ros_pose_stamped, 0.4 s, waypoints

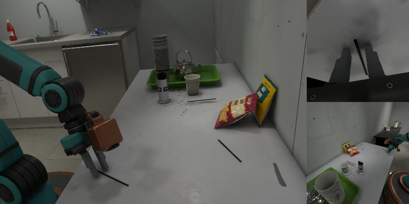R 431 11 15, 35 -7 -93, 20 98 0, 24. Camera 857 -414 431, -44 81 -38, 89 44 -11
pose: {position: {x: 0.4312, y: 0.0110, z: 0.0148}, orientation: {x: 0.099, y: 0.978, z: -0.017, w: 0.182}}
gripper: {position: 0.0244}

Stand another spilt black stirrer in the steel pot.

pose: {position: {x: 0.4309, y: 0.0114, z: 0.0140}, orientation: {x: 0.099, y: 0.978, z: -0.017, w: 0.182}}
gripper: {position: 0.0004}
